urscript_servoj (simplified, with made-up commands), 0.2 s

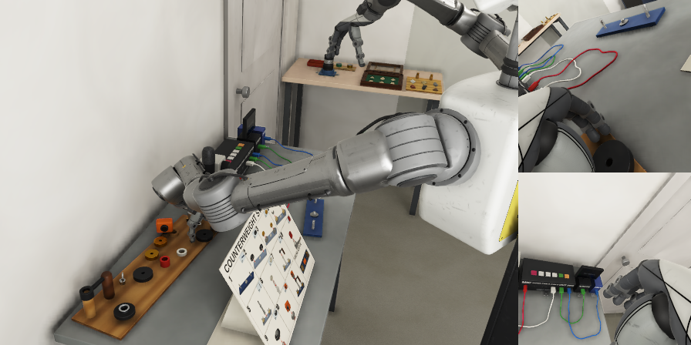R joints 80 59 -44 97 -112 93 -131, 649 -183 1324, 0 0 -100, 100 0 0, 104, tips 9 -10 133, 25 112 135, 7 113 135, -11 113 131. L joints 49 39 -52 56 100 -60 -71, 704 279 844, 0 0 -100, -21 98 0, 70, tips 12 -8 134, 26 -94 136, 7 -94 135, -11 -43 71. Torso joints 863. Base. Camera -340 879 1703, 70 -53 -48, -59 -80 3
right: servoj([1.3951, 1.0376, -0.7600, 1.6999, -1.9566, 1.6294, -2.2829])
right: rq_move(0)
right: set_thumb([0.009, -0.010, 0.133])
right: set_index([0.025, 0.112, 0.135])
right: set_middle([0.007, 0.113, 0.135])
right: set_ring([-0.011, 0.113, 0.131])
left: servoj([0.8471, 0.6820, -0.8989, 0.9739, 1.7455, -1.0395, -1.2430])
left: rq_move(82)
left: set_thumb([0.012, -0.008, 0.134])
left: set_index([0.026, -0.094, 0.136])
left: set_middle([0.007, -0.094, 0.135])
left: set_ring([-0.011, -0.043, 0.071])
set_torso([0.863])
set_base([0.000, 0.000, 0.0000])

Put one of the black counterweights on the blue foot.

left: servoj([0.8463, 0.6843, -0.8992, 0.9784, 1.7449, -1.0392, -1.2402])
left: rq_move(102)
left: set_thumb([0.013, -0.012, 0.134])
left: set_index([0.026, -0.090, 0.136])
left: set_middle([0.007, -0.089, 0.135])
left: set_ring([-0.011, -0.043, 0.072])
set_base([0.000, 0.000, -0.0002])
